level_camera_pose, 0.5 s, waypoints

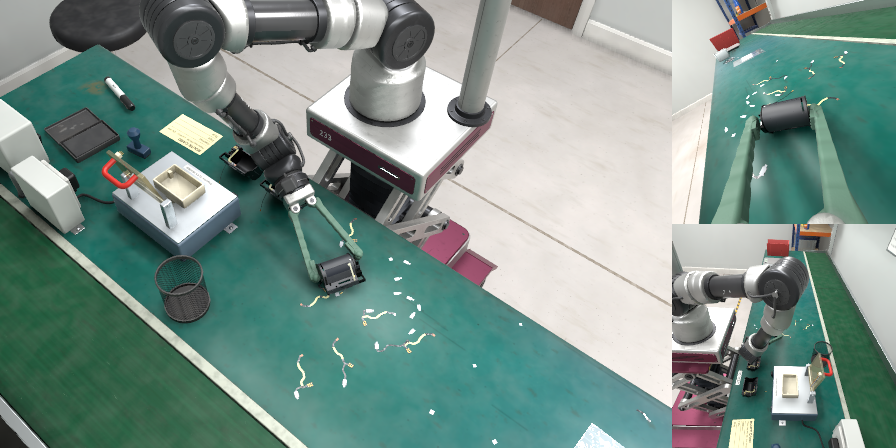R 20 956 670, 49 40 -77, -87 15 -47, 76. Camera 982, 2 78 63, 100 -2 0
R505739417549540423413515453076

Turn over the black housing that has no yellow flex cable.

R506730415558557441422516439065
